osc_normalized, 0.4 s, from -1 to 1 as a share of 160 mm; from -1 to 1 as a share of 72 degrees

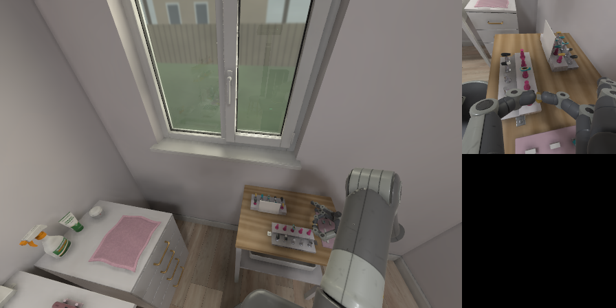R 558 -75 100, 9 79 -60, 100 -8 6, 8, tips 0 -17 157, 30 113 166, 0 14 160, -30 110 168. Base. Camera 21 187 891, 74 28 -62, 35 -94 0

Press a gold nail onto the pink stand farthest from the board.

[0.169, -0.033, 0.011, -0.320, -0.046, 0.008, 0.94, 0.000, 0.000, 0.000, 0.000, 0.000, 0.000, 0.000, 0.000, 0.000, 0.000, 0.000, 0.000, 0.000, 0.000, 0.000]
